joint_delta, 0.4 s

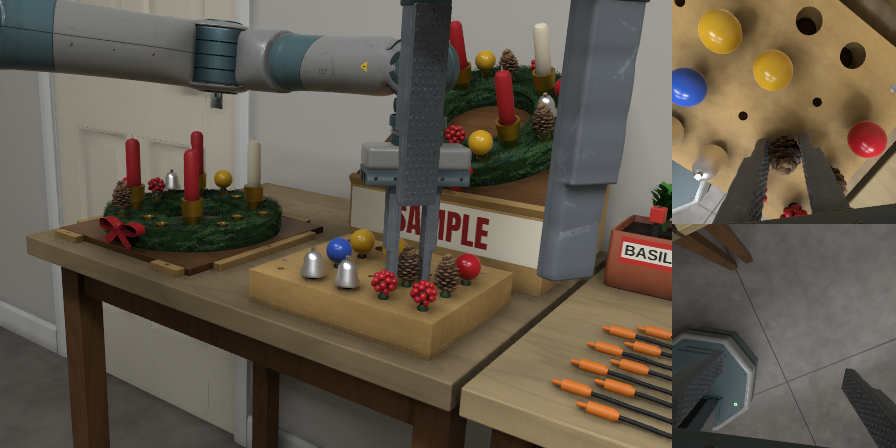R joints -19 125 25 120 -60 76 -140, 456 -394 268, 0 0 -100, 0 -100 0, 128. L joints 84 18 -85 83 -96 91 -40, 664 49 64, 0 -1 -100, 97 -24 0, 31. Torso joints 617. Base. Camera 244 -697 358, 38 89 -26, 92 -38 4

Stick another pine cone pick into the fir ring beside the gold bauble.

L519501510504516519503469 B500500500
